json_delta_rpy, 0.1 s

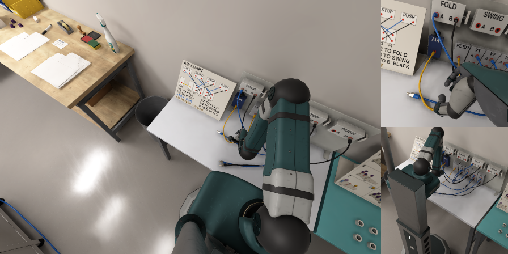R 459 174 944, 10 46 -88, 97 -23 -2, 13, tips 17 27 106, 17 67 108, 6 43 74. Base. Camera -6 205 1846, 38 22 -90, 50 -86 0

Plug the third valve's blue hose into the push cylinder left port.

{"arm": {"position": {"x": -2.3, "y": 7.9, "z": -15.2}, "rotation": {"roll": -0.2, "pitch": -0.3, "yaw": 1.2}}}
